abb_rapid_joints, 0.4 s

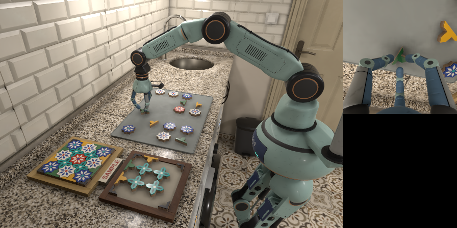R joints 18 54 63 1 59 -76, 611 -202 43, 0 0 -100, 53 85 0, 29, tips 0 -23 146, 20 11 146, -19 11 146. Torso joints 316. Base. Camera 485 795 596, -1 -86 -51, -100 0 3
MoveAbsJ [18.1,53.6,63.2,1.3,59.0,-76.5], vmax, fine, tool0;
g_MoveTo 29.3;
Set_thumb [0.0,-23.2,146.3];
Set_index [19.5,11.1,146.2];
Set_middle [-19.3,11.1,146.0];
Set_torso [315.7];
Set_base [0.0,0.0,0.0];

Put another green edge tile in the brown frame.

MoveAbsJ [18.0,54.6,63.5,1.4,57.6,-76.5], vmax, fine, tool0;
g_MoveTo 29.1;
Set_thumb [0.0,-22.4,146.3];
Set_index [19.6,11.3,146.2];
Set_middle [-19.4,11.1,146.0];
Set_base [-0.1,0.1,0.0];
